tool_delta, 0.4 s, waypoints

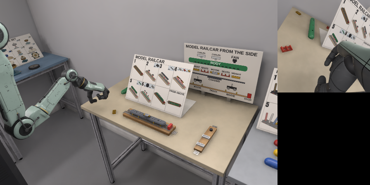R -317 658 1066, 1 100 4, 91 -3 41, 20, tips 22 29 129, 23 83 130, 8 52 90, -13 48 80. Base. Camera 723, -6 51 86, 99 12 0

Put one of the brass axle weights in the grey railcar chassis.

R422548531497495555501t500500500i500501500m500500500r500500500 B500500500
